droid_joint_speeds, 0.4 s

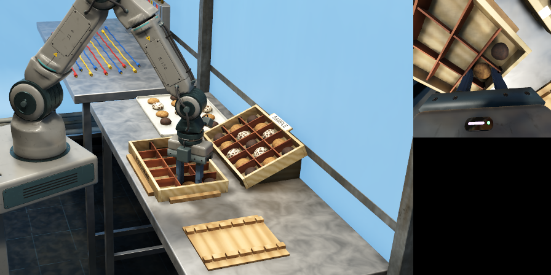R joints 57 29 2 119 -1 32 -78, 307 -361 889, 1 -1 -100, 40 -92 1, 43. Torso joints 523. Base. Camera -678 -1529 1706, 61 68 -41, 76 -65 4

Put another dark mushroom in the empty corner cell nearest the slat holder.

[0.00, -0.02, 0.00, 0.00, 0.00, 0.01, 0.00, 0.61, 0.000, 0.000, 0.000, 0.000]
